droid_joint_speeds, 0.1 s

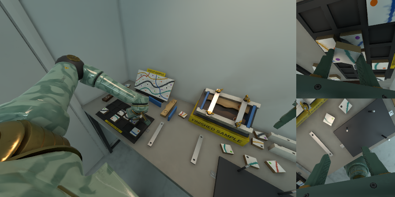R joints 127 38 -108 96 -101 109 -138, 478 -193 307, 0 1 -100, -39 -92 -1, 64. L joints 108 56 -131 122 -152 96 -72, 421 357 70, 22 42 -88, -88 47 0, 45. Torso joints 359. Base. Head 36 39. Camera 129 50 546, 63 45 -63, 58 -81 0

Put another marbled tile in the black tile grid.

[-0.01, 0.00, 0.00, 0.00, 0.00, -0.01, 0.01, 0.42, 0.03, 0.79, -0.03, -0.13, -0.11, 0.09, -0.23, 0.68, 0.005, 0.000, 0.000, 0.00, 0.00, 0.00]
